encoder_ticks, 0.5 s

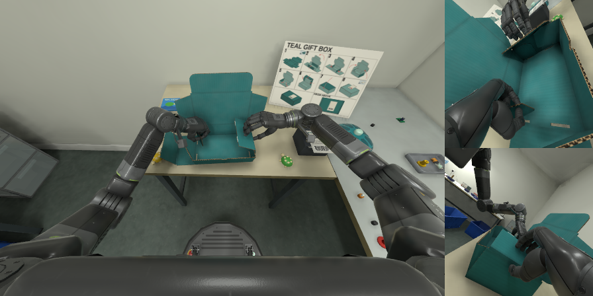R joints 51 42 -53 76 137 -70 -88, 475 -117 95, -4 66 -75, -5 75 66, 39, tips 15 20 125, 21 73 125, 4 74 126, -12 74 122, -27 76 110. L joints 33 21 -26 101 47 -76 -25, 504 93 38, 14 -3 -99, -53 84 -10, 0, tips 16 -36 106, 19 -49 108, 6 -46 60, -10 -43 56, -22 -42 51. Torso joints 277. Base. Head 0 52. Camera 90 -2 556, 57 0 -82, 0 -100 0
2625,2523,1450,2909,3612,1256,1052,39,15,20,125,21,73,125,4,74,126,-12,74,122,-27,76,110,2425,2290,1748,3197,2588,1181,1760,0,16,-36,106,19,-49,108,6,-46,60,-10,-43,56,-22,-42,51,277,0,0,2048,2049,2640

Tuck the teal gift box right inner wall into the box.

2679,2620,1337,3133,3408,1460,1316,80,15,1,125,21,93,125,5,98,125,-12,92,122,-27,93,108,2418,2289,1746,3182,2593,1186,1753,0,20,-54,95,24,-34,95,6,-45,63,-10,-42,56,-22,-42,51,277,0,0,2048,2049,2640
